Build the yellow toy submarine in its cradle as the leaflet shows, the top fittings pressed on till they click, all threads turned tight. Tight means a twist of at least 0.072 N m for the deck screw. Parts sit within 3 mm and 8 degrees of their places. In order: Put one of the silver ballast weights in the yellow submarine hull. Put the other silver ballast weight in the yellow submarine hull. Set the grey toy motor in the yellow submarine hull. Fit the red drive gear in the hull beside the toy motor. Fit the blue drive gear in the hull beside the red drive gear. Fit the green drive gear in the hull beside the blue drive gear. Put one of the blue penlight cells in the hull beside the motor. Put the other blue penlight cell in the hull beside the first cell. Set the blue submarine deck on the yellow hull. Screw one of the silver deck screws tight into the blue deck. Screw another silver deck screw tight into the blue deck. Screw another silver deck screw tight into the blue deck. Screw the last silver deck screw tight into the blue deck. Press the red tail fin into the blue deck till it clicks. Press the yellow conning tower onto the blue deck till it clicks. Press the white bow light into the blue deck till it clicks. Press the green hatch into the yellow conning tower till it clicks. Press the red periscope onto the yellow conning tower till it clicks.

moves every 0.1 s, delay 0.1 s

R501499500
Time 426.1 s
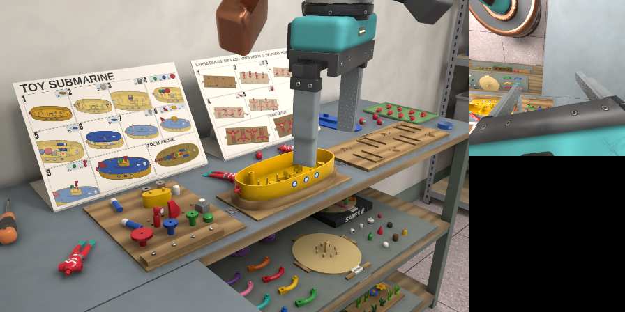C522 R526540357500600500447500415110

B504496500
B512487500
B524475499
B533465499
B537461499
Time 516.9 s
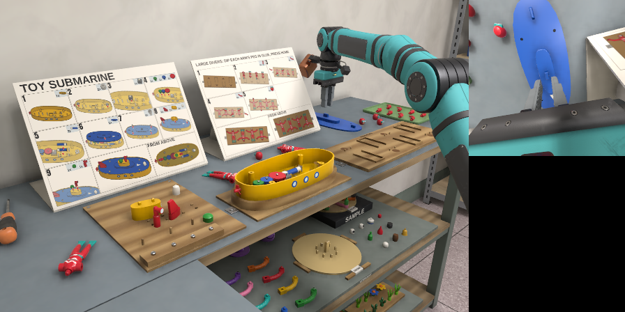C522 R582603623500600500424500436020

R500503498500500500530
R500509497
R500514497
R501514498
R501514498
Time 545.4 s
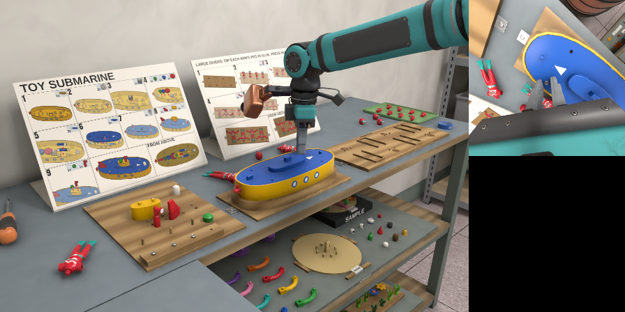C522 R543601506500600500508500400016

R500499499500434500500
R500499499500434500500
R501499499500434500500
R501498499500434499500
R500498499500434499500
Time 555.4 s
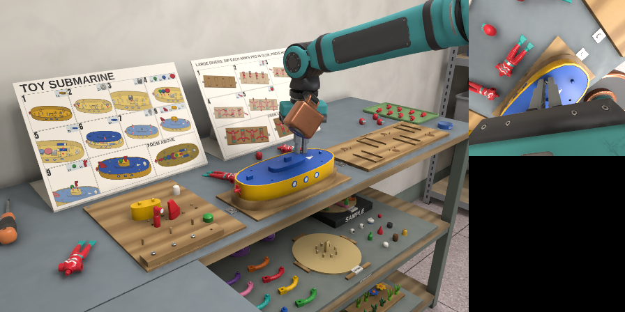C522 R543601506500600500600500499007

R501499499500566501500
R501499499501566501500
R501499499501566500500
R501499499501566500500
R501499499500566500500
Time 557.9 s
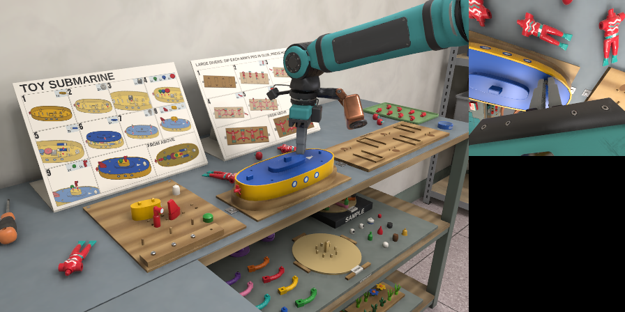C522 R543601506500600500540500592007

R500499499500515501500
hold
hold
hold
R500499499500500500510
R500499499500500500509
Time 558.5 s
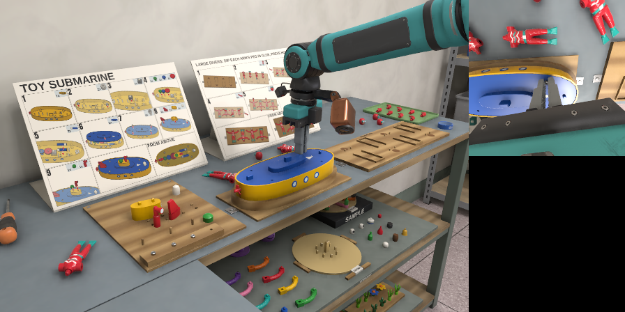C522 R543601506500600500564500576007

hold
hold
R501498499500491500500
R500498499500476500500
R500498499500459500500
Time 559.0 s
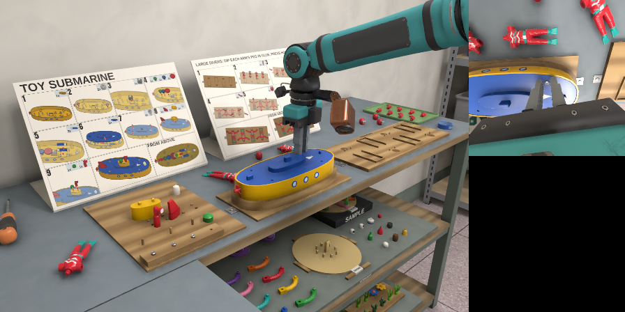C522 R543601506500600500563500578016

R500499499500445500500
R501499499500438500500
R501499499501434500500
R500499499501434500500
R500498499501434500500
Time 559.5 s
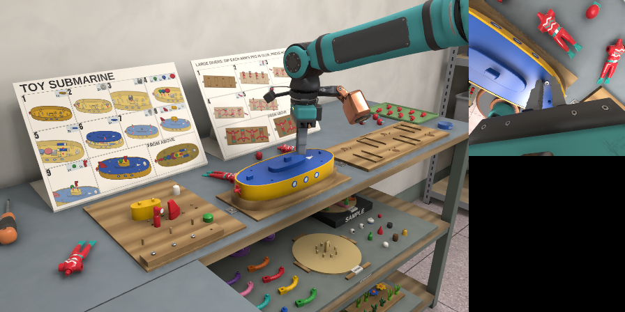C522 R543601506500600499487501599016

R500499499500434500500
R500499499500434500500
R501499499500434500500
R501498499501434500500
R501498499500434501500
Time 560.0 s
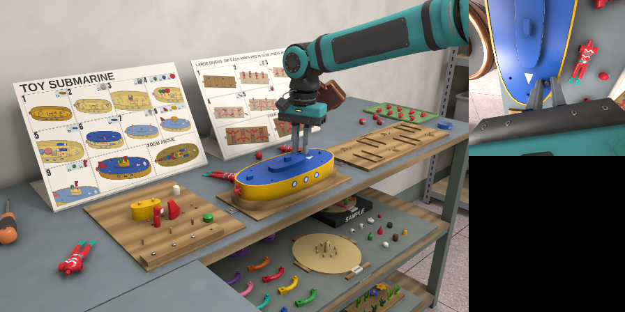C522 R542601506500600499408501540016

R500498499500434501500
R500499499500434501500
R500499499501434500500
R501499498500434500500
R501498499500434500500
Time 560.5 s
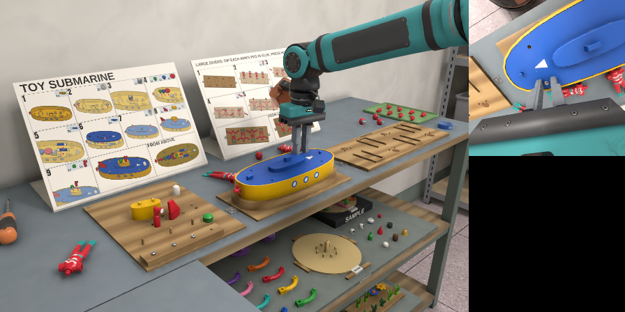C522 R542601506500600500419500442016

R501498499500434501500
R500498499500434501500
R500499499500434500500
R500499499500434500500
R500499499500434500500
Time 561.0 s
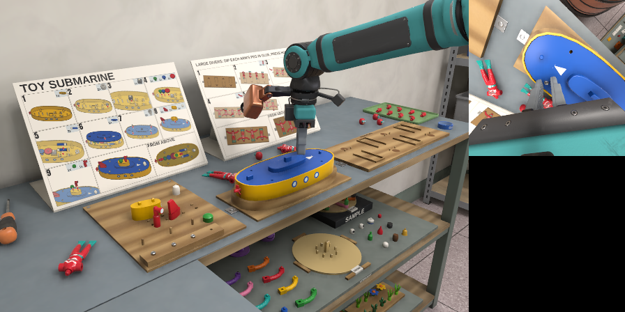C522 R542601506500600500508500400016

R501499499499434500500
R501499499499434500500
R501499500500434500500
R500498499500434500500
R500498499500434500500
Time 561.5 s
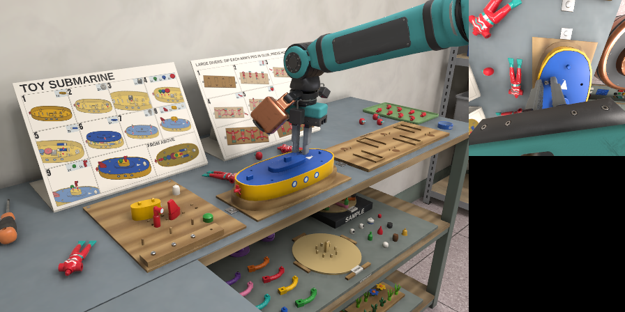C522 R543601506500600500590500455016

R500499499500438499500
R500499499500445499500
R500499499500459500500
R500498499500477500500
hold
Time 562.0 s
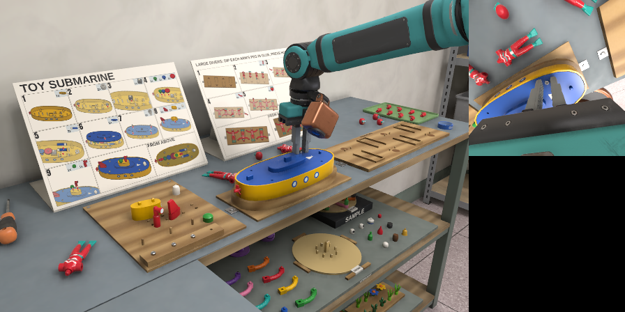C522 R542601506500600500590500543016

hold
hold
R501499499500500500484
hold
hold
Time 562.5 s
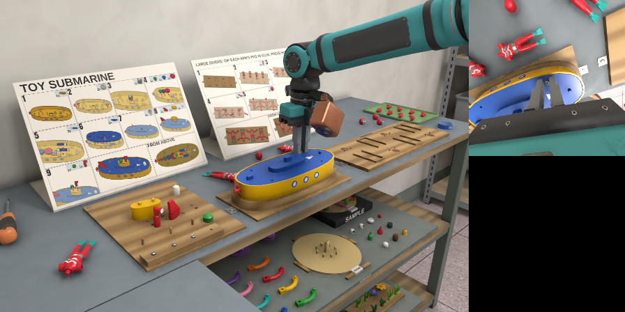C522 R542601506500600500587500550008

hold
R500499499500503500500
R500499499500517500500
R500499499500533500500
R500499499500549500500
R500499499500559500500
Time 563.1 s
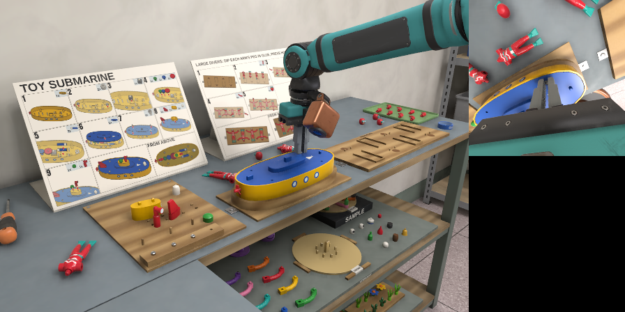C522 R542601506500600500594500534007

R500499499500564500500
R500499499500566500500
R500499499500566500500
R500499499501566500500
R500499499501566500500
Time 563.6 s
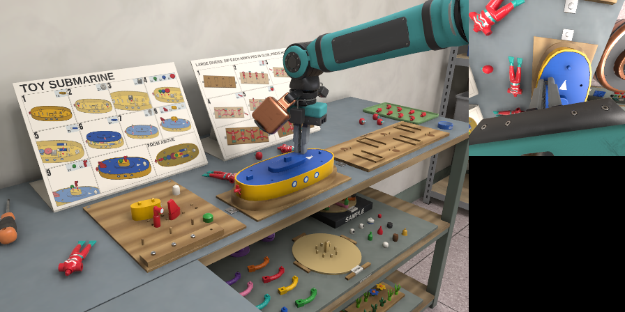C522 R542601506500600500581499441007

R500499499501566500500
R500499499501566501500
R500499499501566501500
R501499499501566501500
R501499499500566500500
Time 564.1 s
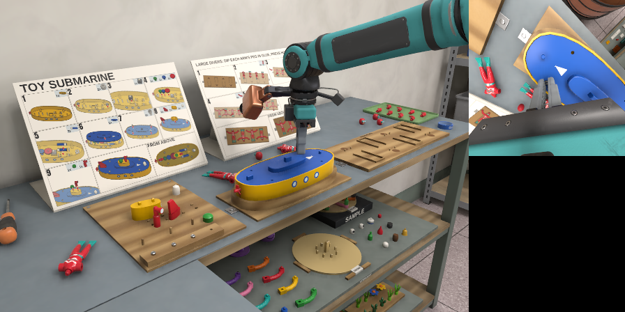C522 R542601506500600500492500400007

R501499499500566500500
R500499499500566500500
R500499499500566500500
R500499499500566500500
R500499499500566499500
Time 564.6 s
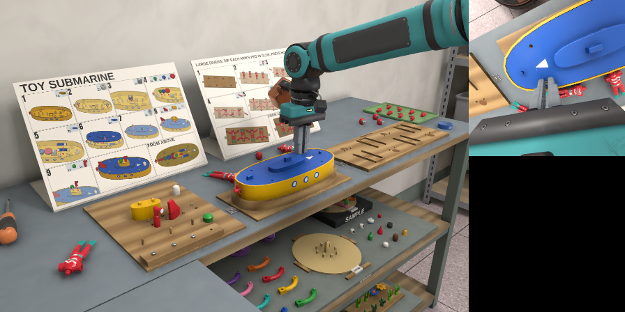C522 R542601506500600500410499456007

R500499499500566499500
R500499498500566500500
R500499498500565500500
R500499498500565500500
R500499499500566500500
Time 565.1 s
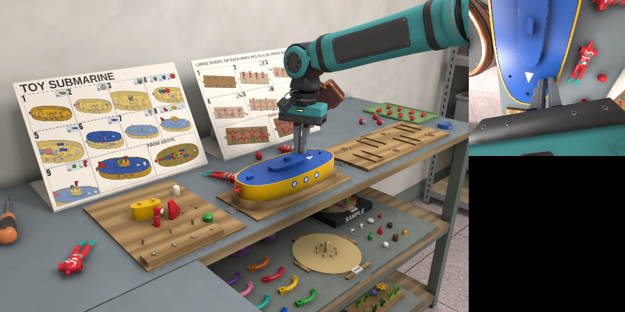C522 R543601506500600500416500554007

R500499499500566500500
R500499499500566500500
R500499499500566500500
R500499499500565500500
R500499499500559501500
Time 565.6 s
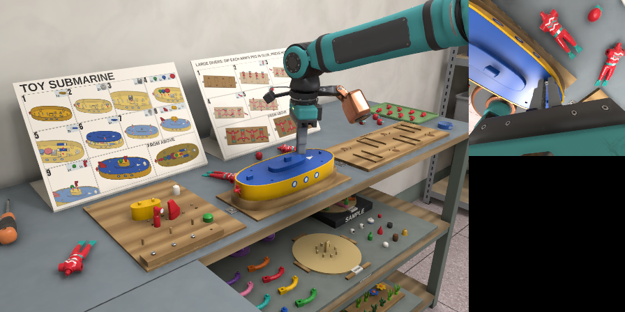C522 R543601506500600500503500600007

R500499499500550501500
R500499499500532501500
hold
hold
hold
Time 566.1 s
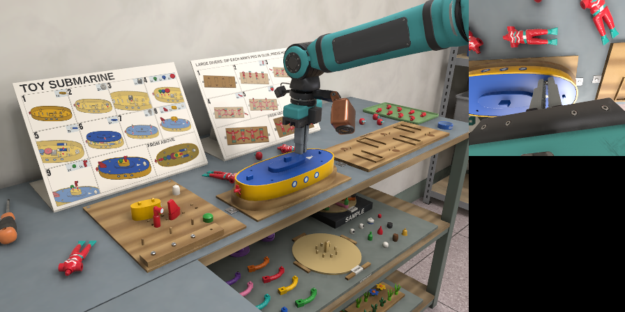C522 R543601506500600500564500577007

R500499499500500500510
R500499499500500500509
hold
hold
R501499498500498500500
R501499498500483500500
